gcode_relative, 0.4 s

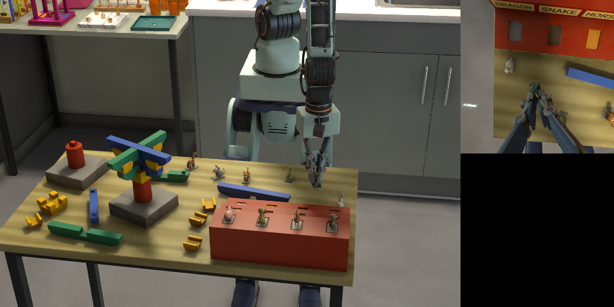R 421 148 67, 0 0 -100, 35 -94 0, 7. Base. Camera 1847 224 927, -85 -18 -49, -19 98 -3

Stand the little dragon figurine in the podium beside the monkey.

G91 G1 X39.5 Y10.7 Z21.0 A-0.1 B0.1 C31.4 S0.1
